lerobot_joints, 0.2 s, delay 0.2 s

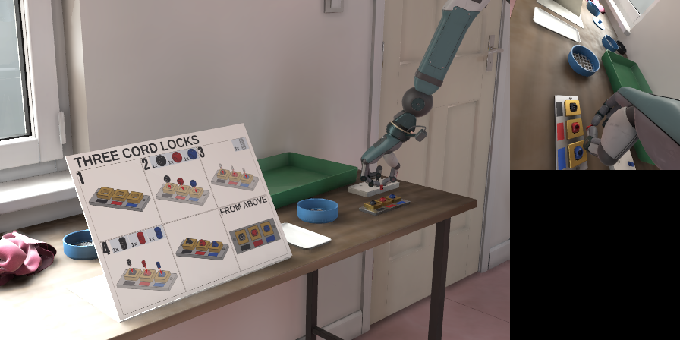R joints -1 39 119 -7 -6, 549 18 47, -14 -6 -99, 98 10 -15, 0, tips 18 34 107, 19 53 108, 7 43 70. Torso joints 605. Base. Camera 551 1752 563, 18 -95 -27, -98 -18 0
{"j1.pos": -0.8, "j2.pos": 39.3, "j3.pos": 119.3, "j4.pos": -7.3, "j5.pos": -6.0, "grip.pos": 0, "thumb_x.pos": 17.6, "thumb_y.pos": 34.4, "thumb_z.pos": 106.6, "index_x.pos": 19.0, "index_y.pos": 52.9, "index_z.pos": 107.8, "middle_x.pos": 6.7, "middle_y.pos": 43.2, "middle_z.pos": 70.5, "t1.pos": 604.8, "forward.pos": 0.0, "left.pos": 0.0, "turn_left.pos": 0.0}

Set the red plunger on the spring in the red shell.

{"j1.pos": -2.2, "j2.pos": 39.9, "j3.pos": 119.3, "j4.pos": -7.0, "j5.pos": -4.7, "grip.pos": 0, "thumb_x.pos": 17.6, "thumb_y.pos": 35.3, "thumb_z.pos": 105.5, "index_x.pos": 19.3, "index_y.pos": 52.1, "index_z.pos": 107.3, "middle_x.pos": 6.6, "middle_y.pos": 43.1, "middle_z.pos": 70.9, "t1.pos": 604.8, "forward.pos": 0.0, "left.pos": 0.0, "turn_left.pos": 0.0}
